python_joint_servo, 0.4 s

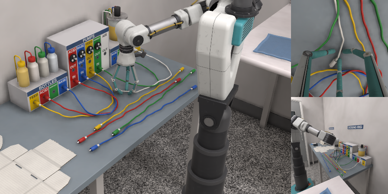R joints 49 55 -76 112 61 -80 -55, 485 -264 792, 0 1 -100, -36 93 0, 27, tips 0 -22 200, 15 9 199, -18 10 199. Torso joints 427. Base. Camera -275 1092 1795, 37 -75 -55, -89 -46 3
arm.servo_j([0.860, 0.963, -1.320, 1.960, 1.063, -1.397, -0.955])
arm.gripper.move(0.027)
arm.move_thumb(0.000, -0.022, 0.200)
arm.move_index(0.015, 0.009, 0.199)
arm.move_middle(-0.018, 0.010, 0.199)
torso.move(0.427)
base.move(0.000, 0.000, 0.000)

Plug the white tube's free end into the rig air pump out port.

arm.servo_j([0.859, 0.964, -1.321, 1.960, 1.062, -1.394, -0.955])
arm.gripper.move(0.053)
arm.move_thumb(0.000, -0.034, 0.200)
arm.move_index(0.028, 0.016, 0.199)
arm.move_middle(-0.028, 0.016, 0.199)
